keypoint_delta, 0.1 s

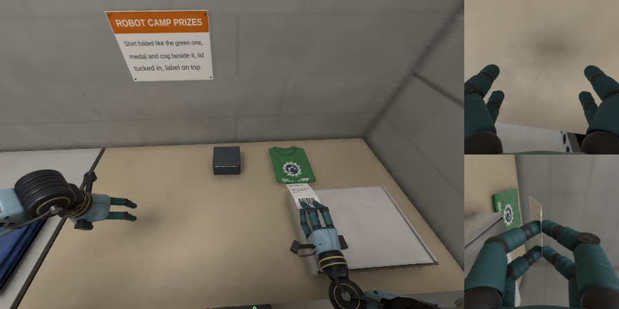R 231 511 240, -6 10 99, 0 -99 10, 0, tips 18 -6 130, 19 5 130, -19 6 130, -19 -5 130. L -350 512 211, -4 98 21, 98 0 21, 99, tips 19 58 131, 19 -57 132, -19 -58 131, -19 58 131. Base. Head -3 49. Camera 678, 0 75 66, 100 0 0

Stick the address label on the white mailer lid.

R561497489500503499500503500t500510495i500483491m500483491r500515492 L500500500504500501495500499t500500500i500499500m500501499r500500500 B500500500
